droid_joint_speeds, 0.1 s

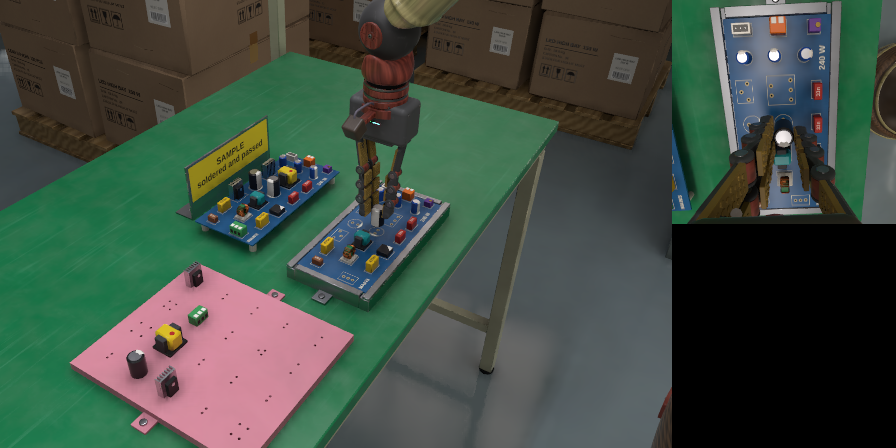R joints -1 32 27 79 0 41 80, 673 11 82, 0 0 -100, -98 -17 0, 20. Torso joints 246. Camera 169 679 659, 53 -60 -60, -74 -67 1

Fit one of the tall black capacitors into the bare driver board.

[-0.01, 0.01, 0.01, 0.00, 0.00, -0.02, 0.01, 0.87, 0.000]
